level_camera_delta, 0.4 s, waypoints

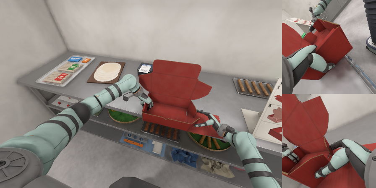R 286 537 356, -92 27 28, 29 0 96, 81, tips 13 -10 103, 18 88 104, 4 90 105. L 22 563 446, 0 100 1, -96 0 29, 3, tips 13 -32 103, 18 -47 104, 3 -48 103. Base. Head 19 41. Camera 1441, -1 70 71, 100 2 0

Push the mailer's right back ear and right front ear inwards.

R446503523500500500500t501500501i500501500m499500500 L499512500499500500497t505467480i498519490m501508496 B500500500 E499500
